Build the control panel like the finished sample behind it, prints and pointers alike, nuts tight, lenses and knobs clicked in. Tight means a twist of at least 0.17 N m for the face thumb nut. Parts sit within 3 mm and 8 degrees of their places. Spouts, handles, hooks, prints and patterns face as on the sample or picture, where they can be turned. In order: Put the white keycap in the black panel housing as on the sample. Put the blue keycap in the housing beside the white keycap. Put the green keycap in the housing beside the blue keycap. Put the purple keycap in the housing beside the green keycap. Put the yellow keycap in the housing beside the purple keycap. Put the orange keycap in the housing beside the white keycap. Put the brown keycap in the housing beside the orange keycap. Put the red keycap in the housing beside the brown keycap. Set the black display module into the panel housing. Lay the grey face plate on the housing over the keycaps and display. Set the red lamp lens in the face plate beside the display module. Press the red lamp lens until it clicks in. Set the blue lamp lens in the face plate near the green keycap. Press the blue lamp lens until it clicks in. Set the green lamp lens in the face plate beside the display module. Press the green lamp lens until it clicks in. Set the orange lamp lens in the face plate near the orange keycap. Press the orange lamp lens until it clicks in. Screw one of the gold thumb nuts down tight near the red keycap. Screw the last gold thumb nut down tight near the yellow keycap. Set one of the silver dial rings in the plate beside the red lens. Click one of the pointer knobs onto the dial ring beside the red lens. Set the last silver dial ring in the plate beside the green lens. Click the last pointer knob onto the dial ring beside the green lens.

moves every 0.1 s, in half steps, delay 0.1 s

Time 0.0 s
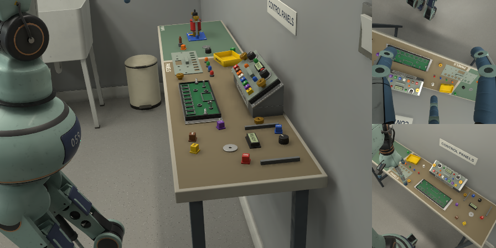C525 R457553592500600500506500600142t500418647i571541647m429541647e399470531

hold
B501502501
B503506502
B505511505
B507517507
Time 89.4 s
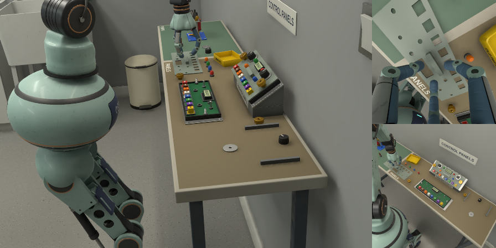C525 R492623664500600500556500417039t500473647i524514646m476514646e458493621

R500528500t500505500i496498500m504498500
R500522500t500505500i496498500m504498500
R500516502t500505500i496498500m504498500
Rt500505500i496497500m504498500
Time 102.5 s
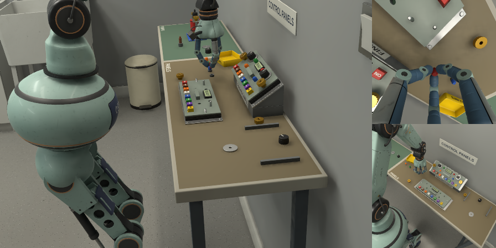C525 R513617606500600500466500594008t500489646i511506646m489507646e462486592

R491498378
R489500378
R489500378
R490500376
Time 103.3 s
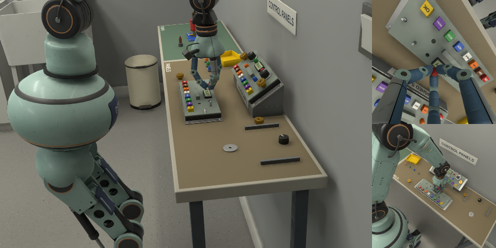C525 R509618558500600501466499594008t500489646i511506646m489506646e461485572

R498524477
R500516492
R500508500
R500504500
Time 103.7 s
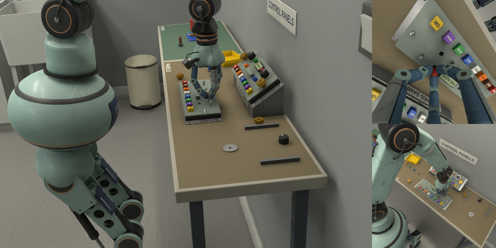C525 R509622555499600500466500594008t500489646i511506646m489506646e464487570

hold
R500500500
hold
R500504500
R500508500
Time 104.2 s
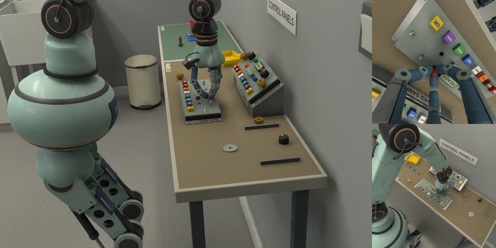C525 R509622555500600500466500594008t500489646i511506646m489506646e464487570

R500508500
R500506502
R500506502
R500504500
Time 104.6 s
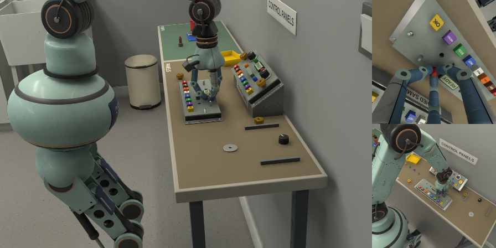C525 R509624555500600500466500594008t500489646i511506646m489506646e465488570

hold
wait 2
Rt500503499i497498499m503498499
Rt500499500i499500500m501500500
Rt500498500i502501500m498501500
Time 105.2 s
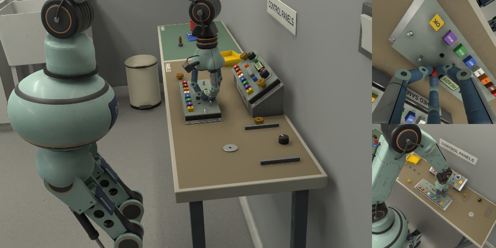C525 R509624555500600500466500594009t500488646i511507646m488506646e465488569

Rt500498500
R500494500
R500490500
R500486500t500498500
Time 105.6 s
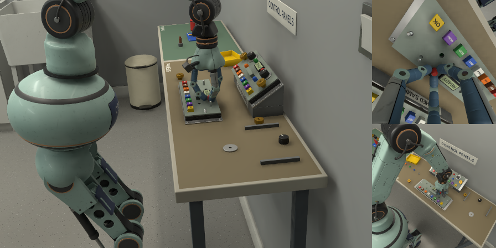C525 R509623555500600500466500594013t500486646i513507646m487507646e465487570

R500484500i501501500m499501500
Rt500498500
hold
hold
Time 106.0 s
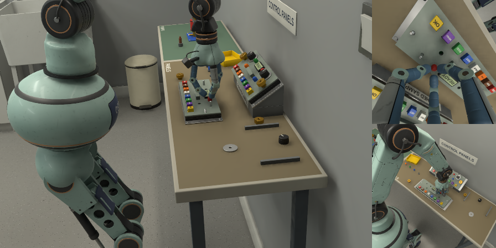C525 R509621555500600500466500594016t500484646i514508646m486508646e463486570

hold
Rt500504501i497498501m503498501
hold
Rt500505500i496498500m504498500
Rt500506500i495497500m505497500
